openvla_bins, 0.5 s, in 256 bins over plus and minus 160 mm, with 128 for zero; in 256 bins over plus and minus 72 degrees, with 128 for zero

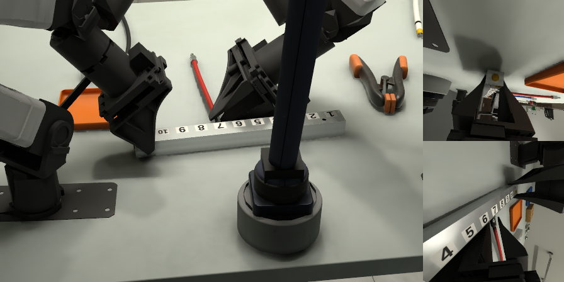R 12 -32 1017, -82 53 20, -54 -62 -57, 18. L -92 -1 977, 62 57 54, -17 -57 81, 30. Camera 578, -1 -82 -58

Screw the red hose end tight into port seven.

127 127 128 136 159 86 1 128 128 128 128 128 128 68
